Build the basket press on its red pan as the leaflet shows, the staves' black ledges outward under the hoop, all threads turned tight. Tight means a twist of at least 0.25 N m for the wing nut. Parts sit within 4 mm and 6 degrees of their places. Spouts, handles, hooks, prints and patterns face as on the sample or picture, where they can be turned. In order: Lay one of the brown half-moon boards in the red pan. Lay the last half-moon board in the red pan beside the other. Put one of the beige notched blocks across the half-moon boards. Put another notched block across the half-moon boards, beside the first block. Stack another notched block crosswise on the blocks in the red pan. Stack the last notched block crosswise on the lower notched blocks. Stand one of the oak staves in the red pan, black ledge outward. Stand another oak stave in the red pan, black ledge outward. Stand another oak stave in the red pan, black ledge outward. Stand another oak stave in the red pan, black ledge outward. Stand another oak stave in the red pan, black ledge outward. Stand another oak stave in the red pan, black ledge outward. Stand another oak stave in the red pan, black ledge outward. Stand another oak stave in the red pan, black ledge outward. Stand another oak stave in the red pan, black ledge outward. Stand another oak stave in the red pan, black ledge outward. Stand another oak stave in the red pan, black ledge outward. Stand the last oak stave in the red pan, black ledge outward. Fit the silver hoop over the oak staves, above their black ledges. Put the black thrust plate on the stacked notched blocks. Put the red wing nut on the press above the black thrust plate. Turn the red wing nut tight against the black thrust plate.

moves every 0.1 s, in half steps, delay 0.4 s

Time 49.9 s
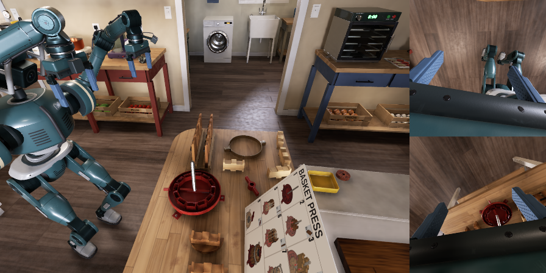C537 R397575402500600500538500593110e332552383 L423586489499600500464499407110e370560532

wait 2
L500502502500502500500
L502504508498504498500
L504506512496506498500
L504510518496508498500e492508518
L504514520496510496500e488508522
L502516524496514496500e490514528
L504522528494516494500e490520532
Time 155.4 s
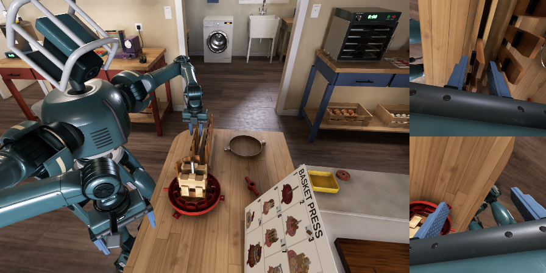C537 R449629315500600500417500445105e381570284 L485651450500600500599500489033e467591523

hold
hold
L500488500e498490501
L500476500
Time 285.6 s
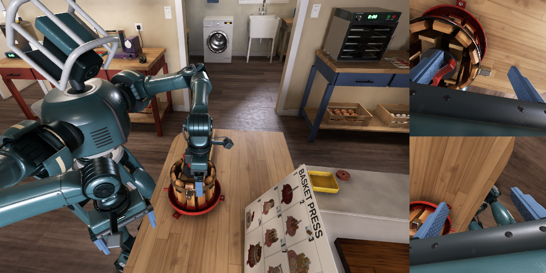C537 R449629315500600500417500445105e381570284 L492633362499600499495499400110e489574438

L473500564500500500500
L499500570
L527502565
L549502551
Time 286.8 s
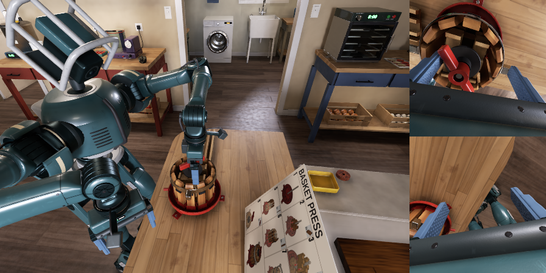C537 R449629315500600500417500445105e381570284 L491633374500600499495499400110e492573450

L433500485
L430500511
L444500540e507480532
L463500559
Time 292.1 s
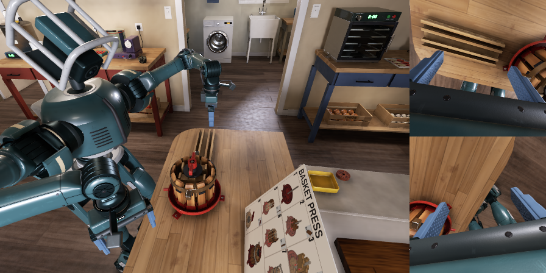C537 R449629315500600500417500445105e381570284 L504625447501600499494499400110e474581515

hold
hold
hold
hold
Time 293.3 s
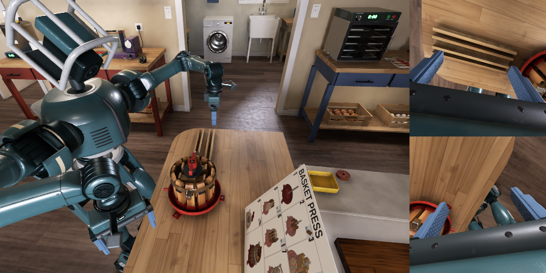C537 R449629315500600500417500445105e381570284 L507629454501600501494501400110e471585519

done
